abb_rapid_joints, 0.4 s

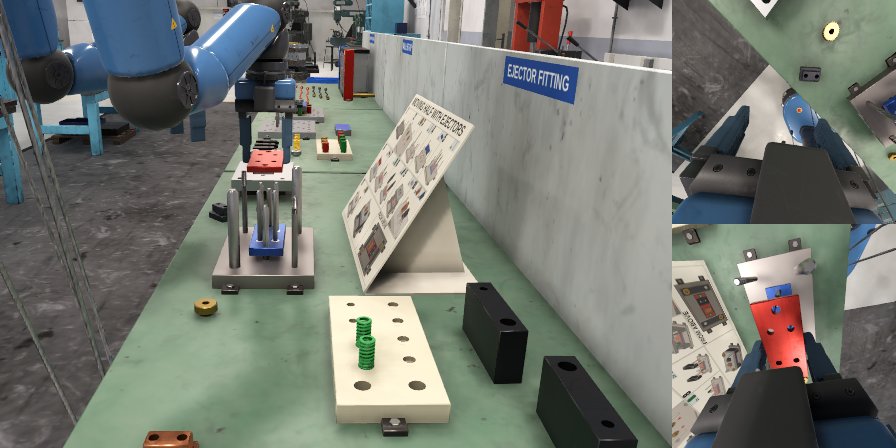R joints -34 10 103 0 -112 159, 417 15 190, 0 0 -100, -82 57 0, 55. L joints 20 2 111 0 -113 -20, 418 336 181, 0 0 -100, 0 -100 0, 94. Torso joints 832. Base. Camera -106 -860 398, 58 76 -31, 80 -60 2
T_ROB_R: MoveAbsJ [-34.5,9.9,102.8,0.0,-112.5,159.0], vmax, fine, tool0;
T_ROB_R: g_MoveTo 55.3;
T_ROB_L: MoveAbsJ [19.6,2.2,110.9,0.0,-113.1,-19.6], vmax, fine, tool0;
T_ROB_L: g_MoveTo 94.0;
Set_torso [831.8];
Set_base [0.0,0.0,0.0];

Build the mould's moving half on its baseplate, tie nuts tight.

T_ROB_R: MoveAbsJ [-34.3,8.8,100.2,0.0,-108.7,158.7], vmax, fine, tool0;
T_ROB_R: g_MoveTo 45.5;
T_ROB_L: MoveAbsJ [19.6,2.3,110.8,0.0,-113.1,-19.6], vmax, fine, tool0;
